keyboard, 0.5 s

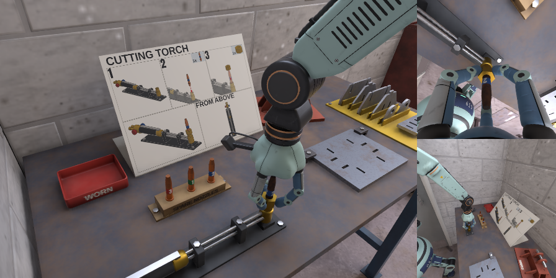R 129 418 390, 0 100 0, 73 0 68, 23, tips 0 -19 146, 16 10 146, -17 9 146. Base. Camera 497, 1 58 82, 100 -2 0

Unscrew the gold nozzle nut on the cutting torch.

> r1 q62 x16 thumb 0 1 -1 index -1 -1 0 middle 1 -1 -1
